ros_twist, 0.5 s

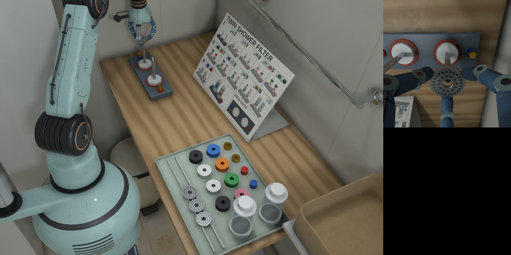R 487 -338 1018, 0 0 -100, 92 -40 0, 42, tips 0 -29 146, 26 15 146, -25 14 146. Base. Camera -811 -107 1950, 63 -22 -75, -32 -95 1

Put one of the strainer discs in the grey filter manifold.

twist: {linear: {x: 0.001, y: 0.001, z: -0.100}, angular: {x: 0.00, y: 0.00, z: 0.00}}
gripper: {position: 0.028}
thumb: {thumb_x: 0.000, thumb_y: 0.000, thumb_z: 0.000}
index: {index_x: 0.000, index_y: 0.000, index_z: 0.000}
middle: {middle_x: 0.000, middle_y: 0.000, middle_z: 0.000}
cmd_vel: {linear: {x: 0.000, y: 0.000}, angular: {z: 0.000}}
